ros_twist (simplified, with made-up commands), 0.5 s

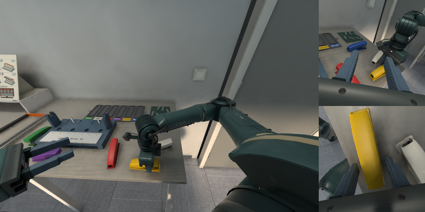R 334 -128 898, 1 -1 -100, 82 -57 1, 50. L 390 92 1082, 25 -95 -17, -97 -25 1, 48. Base. Camera 107 -44 1341, 72 -41 -55, -49 -87 0

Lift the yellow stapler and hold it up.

right_twist: {linear: {x: 0.000, y: 0.000, z: 0.000}, angular: {x: 0.00, y: 0.00, z: 0.00}}
right_gripper: {position: 0.018}
left_twist: {linear: {x: 0.000, y: 0.000, z: 0.000}, angular: {x: 0.00, y: 0.00, z: 0.00}}
left_gripper: {position: 0.048}
cmd_vel: {linear: {x: 0.000, y: 0.000}, angular: {z: 0.000}}
